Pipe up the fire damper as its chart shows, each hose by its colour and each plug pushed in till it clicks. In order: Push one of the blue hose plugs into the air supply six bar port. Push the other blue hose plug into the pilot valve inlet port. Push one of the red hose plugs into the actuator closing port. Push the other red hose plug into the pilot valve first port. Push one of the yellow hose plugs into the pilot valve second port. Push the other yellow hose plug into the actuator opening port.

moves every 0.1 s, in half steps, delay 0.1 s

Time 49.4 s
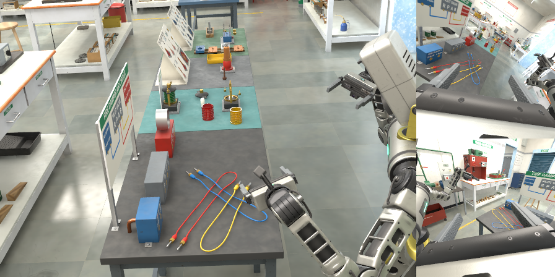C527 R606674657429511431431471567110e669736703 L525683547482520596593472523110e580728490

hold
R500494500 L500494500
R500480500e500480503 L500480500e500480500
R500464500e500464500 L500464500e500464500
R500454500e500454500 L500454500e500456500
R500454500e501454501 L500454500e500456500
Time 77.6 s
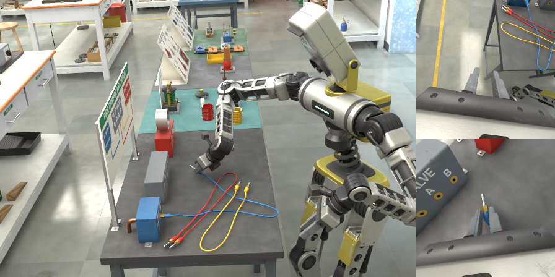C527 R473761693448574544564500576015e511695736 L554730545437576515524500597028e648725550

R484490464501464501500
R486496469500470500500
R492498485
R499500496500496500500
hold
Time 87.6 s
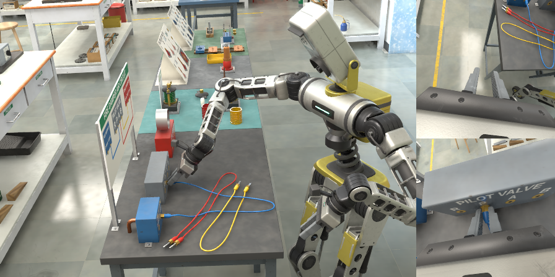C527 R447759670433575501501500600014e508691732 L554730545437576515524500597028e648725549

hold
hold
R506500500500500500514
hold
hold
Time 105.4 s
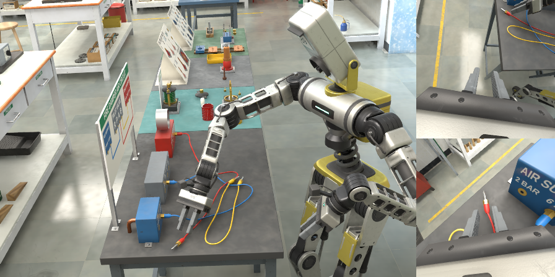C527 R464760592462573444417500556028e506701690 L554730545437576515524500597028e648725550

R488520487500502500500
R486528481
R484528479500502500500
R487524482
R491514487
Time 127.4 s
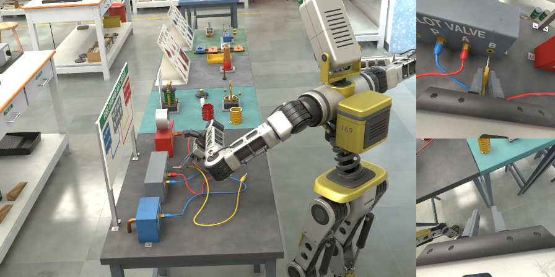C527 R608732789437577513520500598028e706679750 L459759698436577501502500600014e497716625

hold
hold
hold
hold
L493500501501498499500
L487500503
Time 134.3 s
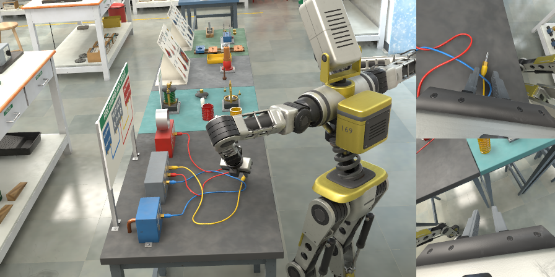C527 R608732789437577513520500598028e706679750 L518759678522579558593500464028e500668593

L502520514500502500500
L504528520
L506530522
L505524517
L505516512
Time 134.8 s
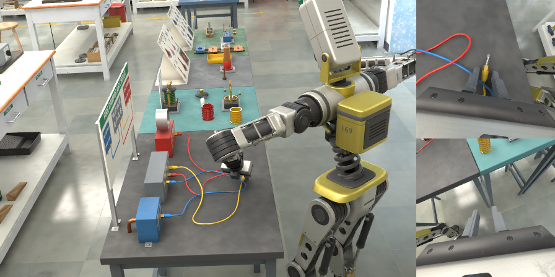C527 R608732789437577513520500598028e706679750 L519766683522579557593500463028e500682592

L502508506
hold
hold
L500500500500500500472
hold
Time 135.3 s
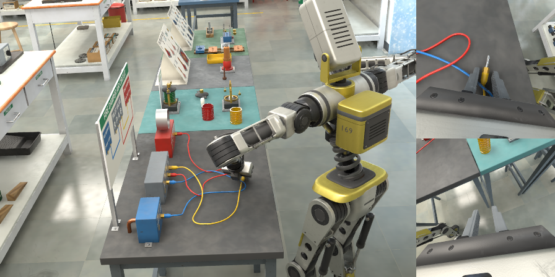C527 R608732789437577513520500598028e706679750 L519767684522579557593500464028e500685592

hold
hold
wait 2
L496496504501496499500
L492490509501488499500
L485480519500480500500
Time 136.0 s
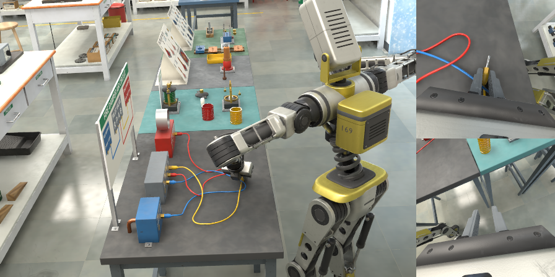C527 R608732789437577513520500598028e706679750 L519766685521578558594500466014e500684592

L478474527499472501500
L471474534499466501500
L468476536500464500500
L464484537501462499500
L464490540500462500500
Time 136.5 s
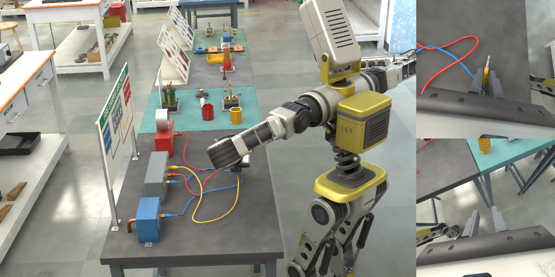C527 R608732789437577513520500598028e706679750 L512760693504579561600500494014e500691593

L464494540500462500500
L462496542501462501500
L462498539500464500500
L464498537500464500500
L465498539500464500500
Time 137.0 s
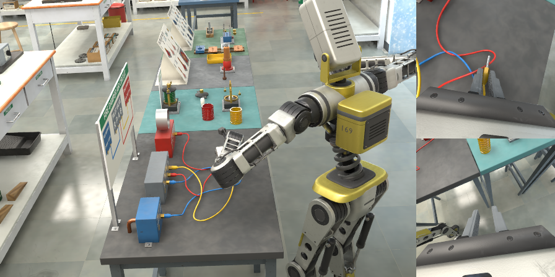C527 R608732789437577513520500598028e706679750 L503759703485579560597499525014e502709598

L465498539500464500500
L464498537499464501500
L465498536499462501500
L467496538500462500500
L467498538501464501500
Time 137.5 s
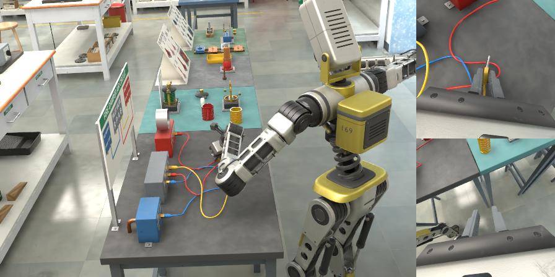C527 R608732789437577513520500598028e706679750 L493758713465579550582500557014e506726614

L465498536501464501500
L465498536500464500500e503514570
L467498538500464500500e486492569
L467496535500464500500e475474568
L467496535500464500500e476470567
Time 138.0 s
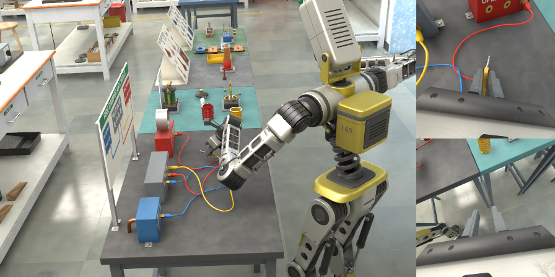C527 R608732789437577513520500598028e706679750 L483758724449579534555500584014e505729637

L467498535500464500500e483472568
L467498535500464500500e490474567
L468496533501464499500e497474569
L469496535501464499500e503474570
L469498535500466500500e507472571
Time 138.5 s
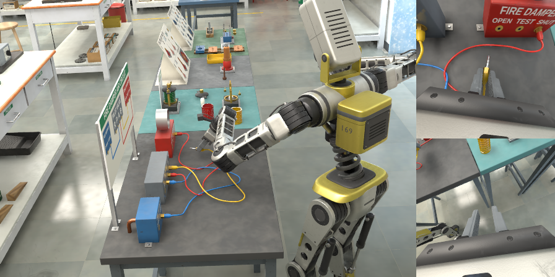C527 R608732789437577513520500598028e706679750 L474757734441580514523499597014e503722656

L465500536500470500500e507466568
L462502536500476500500e505458563
L460504530501486501500e501460547
L460506524e498468531
L471508515e497478518
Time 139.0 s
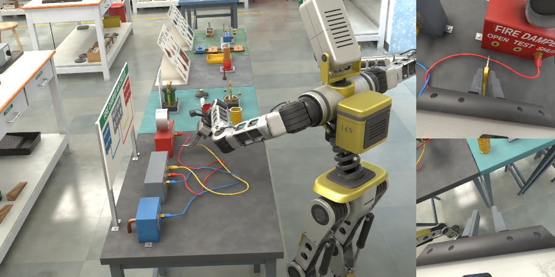C527 R608732789437577513520500598028e706679750 L463758743439579501501500600014e504712671

L481506506e497486508
L489502502e497490503
Le497494503
hold
L500502500
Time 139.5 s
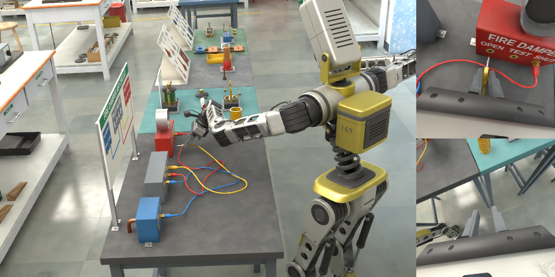C527 R608732789437577513520500598028e706679750 L459759745439579501501499600014e503709672

hold
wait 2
L494500500499498499500
L487498501497496497500e501484510
L483498502e498480513
L477498501e497482508
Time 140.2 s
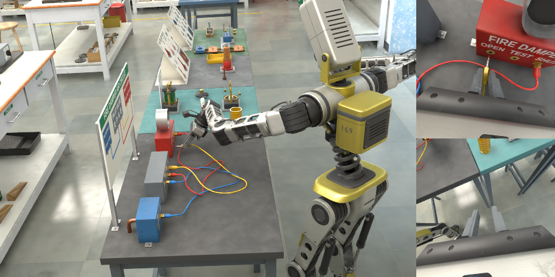C527 R608732789437577513520500598028e706679750 L458759745440580500500500600014e503707674

L472500501e498482507
L469500501e499480511
L467498499
L462498499
L466500498
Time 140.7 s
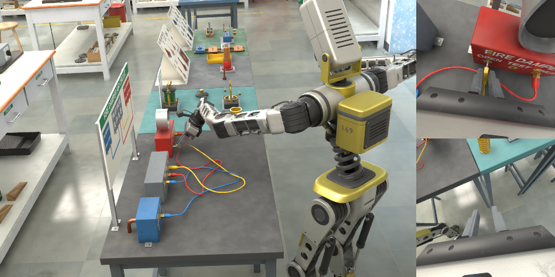C527 R608732789437577513520500598028e706679750 L452759745442581499500501600014e504703677

L463500498501500504500
L463500498
L475500498
L490500498
L497500497
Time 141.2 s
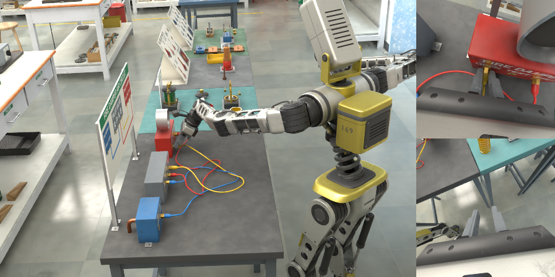C527 R608732789437577513520500598028e706679750 L449759745442582499500501600014e504703678

L503500497
L506500498
L507500499
hold
hold
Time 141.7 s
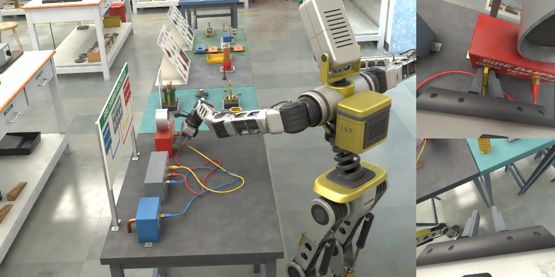C527 R607732789437577513520500598028e706679750 L449759745440580500500500600014e503703677

L507500499499498499514
hold
hold
L501500499500500500500
L503494500500500500504
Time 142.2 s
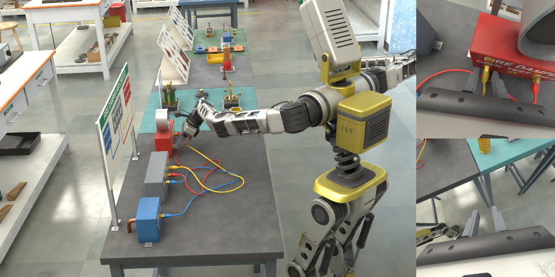C527 R608732789437577513520500598028e706679750 L450759745441580500500500600028e504703677

L507486499
L520468501500500500514
L534450499
L548438500500500500516
L560434498
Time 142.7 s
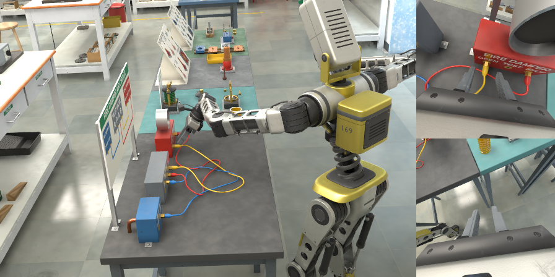C527 R608732789437577513520500598028e706679750 L457748745440580500500500600062e500700673

L564436500500500500513
L561442500e490468498
L550454499500498500505e493466504
L533470498e496476501
L518484500499500499500e499486501
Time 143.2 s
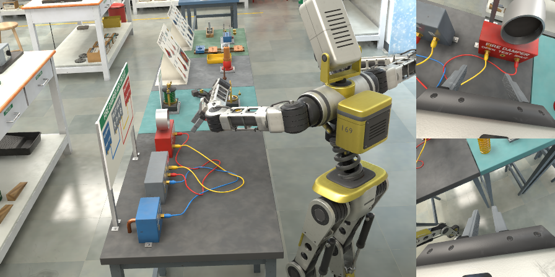C527 R608732789437577513520500598028e706679750 L471735744440580500500500600080e498693672

hold
hold
hold
L500500500
hold
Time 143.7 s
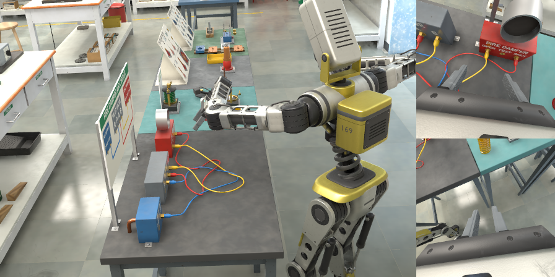C527 R608732789437577513520500598028e706679750 L472734745440580500500500600080e498693673

hold
hold
hold
hold
hold
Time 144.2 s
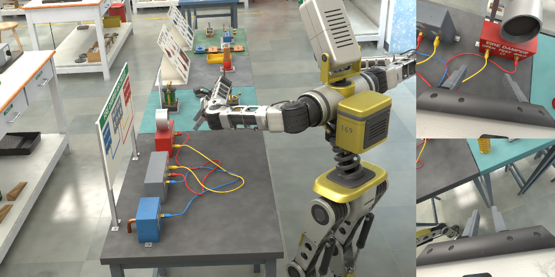C527 R608732789437577513520500598028e706679750 L472734744440580500500500600080e498693673

done
